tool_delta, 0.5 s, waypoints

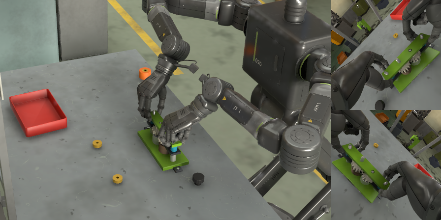R 18 1017 1452, 3 100 -7, -74 -2 -68, 30, tips 15 23 125, 24 70 126, 6 65 126, -10 40 66, -22 39 59. L 84 1016 1315, -3 100 7, 99 2 14, 31, tips 15 -23 125, 24 -71 126, 7 -66 126, -10 -40 66, -21 -39 60. Base. Camera 1106, 3 57 82, 100 -6 0

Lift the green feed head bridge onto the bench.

R501500491500500500483t503533487i497481494m499487493r500500494l501500497 L501499490500500500482t502473491i497517495m499513494r500500496l501499496 B500500500
